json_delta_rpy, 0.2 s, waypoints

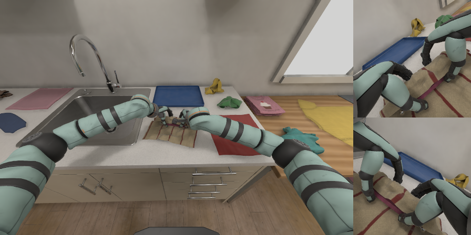R 581 -20 929, 17 33 -93, 98 -9 15, 37, tips 13 15 105, 18 64 105, 4 65 105. L 593 41 929, -5 -34 -94, -95 31 -6, 52, tips 13 -7 105, 18 -72 105, 4 -72 105. Base. Head 0 35. Camera 155 0 1361, 73 0 -68, 0 -100 0

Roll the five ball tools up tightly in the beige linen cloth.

{"right": {"position": {"x": 0.0, "y": 0.2, "z": -0.6}, "grip": 0.43, "thumb": {"thumb_x": -0.1, "thumb_y": 1.7, "thumb_z": -0.2}, "index": {"index_x": 0.0, "index_y": -0.9, "index_z": -0.1}, "middle": {"middle_x": 0.0, "middle_y": -1.2, "middle_z": -0.9}}, "left": {"position": {"x": 0.5, "y": -1.5, "z": 1.5}, "rotation": {"roll": 1.2, "pitch": 3.6, "yaw": -1.5}, "grip": 0.71, "thumb": {"thumb_x": 0.1, "thumb_y": 1.6, "thumb_z": 0.0}, "index": {"index_x": 0.0, "index_y": -2.9, "index_z": 0.0}, "middle": {"middle_x": 0.0, "middle_y": -2.3, "middle_z": 0.0}}, "base": {"forward": 0.1, "left": -0.1, "turn_left": 0.0}}
